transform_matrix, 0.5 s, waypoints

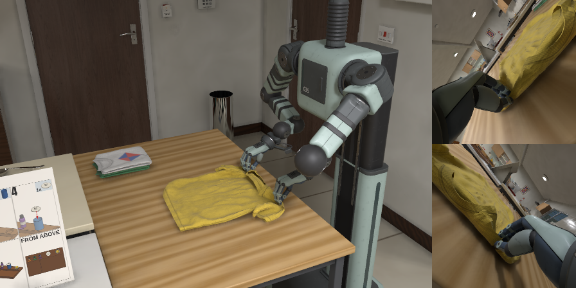R 273 -185 26, 35 2 -94, 94 3 35, 0, tips 12 33 103, 18 45 106, 3 46 105, -12 49 104. L 277 54 23, 34 1 -94, -94 3 -34, 0, tips 12 -33 104, 17 -45 106, 3 -46 105, -12 -48 103. Base. Camera 978 1209 832, -34 -85 -41, -92 39 -3
right matrix: -0.032 0.936 0.350 0.273 0.999 0.028 0.016 -0.185 0.005 0.351 -0.936 0.026; gripper: 0.000; thumb: 0.012 0.033 0.103; index: 0.018 0.045 0.106; middle: 0.003 0.046 0.105; ring: -0.012 0.049 0.104
left matrix: -0.026 -0.939 0.344 0.277 -1.000 0.030 0.005 0.054 -0.015 -0.343 -0.939 0.023; gripper: 0.000; thumb: 0.012 -0.033 0.104; index: 0.017 -0.045 0.106; middle: 0.003 -0.046 0.105; ring: -0.012 -0.048 0.103
base: 0.000 0.000 0.000

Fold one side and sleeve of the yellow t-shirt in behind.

right gripper: 0.041; thumb: 0.013 0.012 0.104; index: 0.017 0.066 0.105; middle: 0.003 0.067 0.105; ring: -0.011 0.065 0.102
left matrix: -0.026 -0.939 0.344 0.277 -1.000 0.030 0.006 0.054 -0.016 -0.343 -0.939 0.023; gripper: 0.041; thumb: 0.013 -0.012 0.104; index: 0.018 -0.066 0.105; middle: 0.004 -0.065 0.105; ring: -0.011 -0.066 0.102
